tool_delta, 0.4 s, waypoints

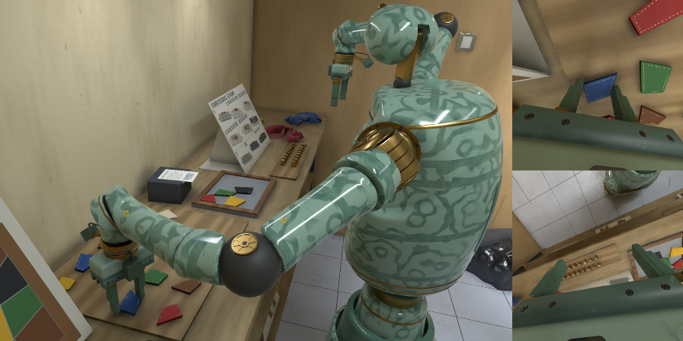R 296 274 1267, 0 100 0, -43 0 -90, 110. L -239 558 591, 1 100 0, 65 0 76, 46. Base. Camera 585, 2 40 92, 100 -4 0

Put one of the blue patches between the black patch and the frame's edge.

R500500500 L509544473500501474496
